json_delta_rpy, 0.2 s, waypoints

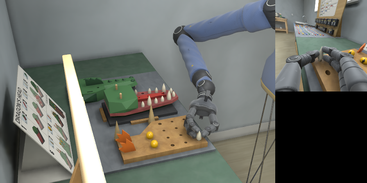R 529 117 62, 38 91 -17, 93 -36 12, 7, tips 0 -16 176, 15 11 177, -15 16 178. Base. Camera 870 1090 809, -10 -87 -49, -99 13 -3

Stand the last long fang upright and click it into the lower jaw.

{"arm": {"position": {"x": -1.2, "y": -2.0, "z": -0.9}, "rotation": {"roll": -0.1, "pitch": 0.1, "yaw": 0.0}, "grip": 0.00, "thumb": {"thumb_x": 0.0, "thumb_y": 7.3, "thumb_z": -2.7}, "index": {"index_x": 0.0, "index_y": -4.2, "index_z": -1.5}, "middle": {"middle_x": 0.0, "middle_y": -9.6, "middle_z": -3.7}}}
